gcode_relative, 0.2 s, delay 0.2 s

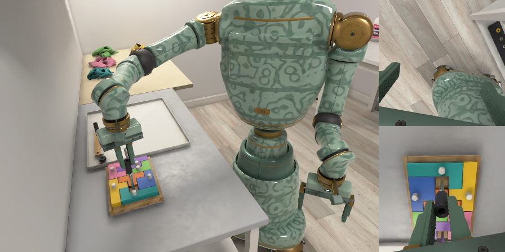R 622 -274 904, -1 0 -100, 84 -54 -1, 18. L 401 254 709, 0 0 -100, 0 -100 0, 110. Base. Camera 1073 196 1373, -75 -42 -51, -45 89 -7

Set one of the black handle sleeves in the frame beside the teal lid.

T1 G91 G1 X0.0 Y0.1 Z-4.8 A0.0 B0.0 C0.0 S0.0
